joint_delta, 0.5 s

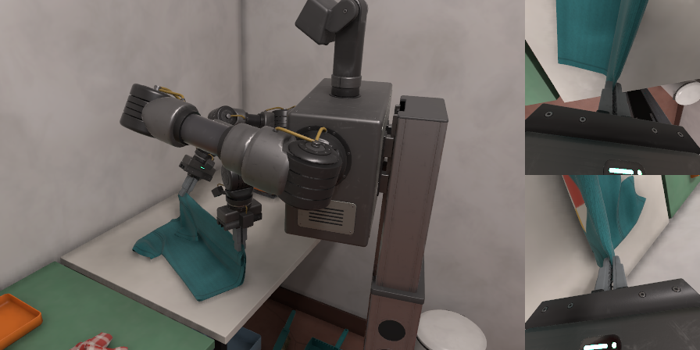R joints 55 43 -53 100 -69 -18 166, 584 -213 117, 35 45 -82, 51 65 57, 4. L joints 101 -9 -114 131 -63 -8 7, 293 26 119, 0 0 -100, -62 -78 0, 4. Torso joints 750. Base. Camera -73 954 764, 28 -87 -40, -95 -31 1

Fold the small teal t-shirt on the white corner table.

R434535519510521493457497 L435427477446487459524498 T499 B500500500
